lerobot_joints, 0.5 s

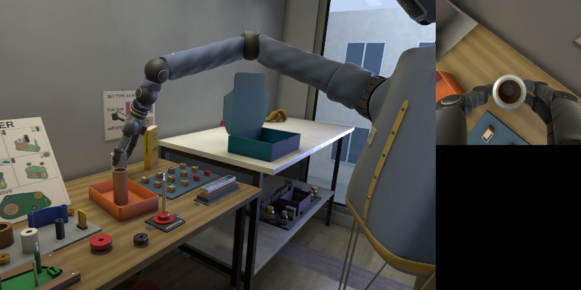R joints 115 37 -125 91 -54 2 -133, 963 -279 91, 39 5 -92, 13 -99 0, 55, tips 0 -39 177, 15 38 179, -15 39 178. Torso joints 477. Camera 460 765 438, 12 -96 -25, -99 -14 5
{"j1.pos": 115.0, "j2.pos": 37.5, "j3.pos": -124.7, "j4.pos": 91.4, "j5.pos": -54.1, "j6.pos": 2.0, "j7.pos": -133.0, "grip.pos": 36, "thumb_x.pos": 0.0, "thumb_y.pos": -39.1, "thumb_z.pos": 176.9, "index_x.pos": 15.2, "index_y.pos": 37.9, "index_z.pos": 178.7, "middle_x.pos": -15.2, "middle_y.pos": 38.6, "middle_z.pos": 178.4, "t1.pos": 476.5}

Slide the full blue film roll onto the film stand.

{"j1.pos": 115.2, "j2.pos": 37.5, "j3.pos": -124.6, "j4.pos": 91.4, "j5.pos": -54.4, "j6.pos": 2.2, "j7.pos": -133.0, "grip.pos": 22, "thumb_x.pos": 0.0, "thumb_y.pos": -15.0, "thumb_z.pos": 170.0, "index_x.pos": 15.2, "index_y.pos": 18.7, "index_z.pos": 173.8, "middle_x.pos": -15.2, "middle_y.pos": 20.7, "middle_z.pos": 174.4, "t1.pos": 476.5}
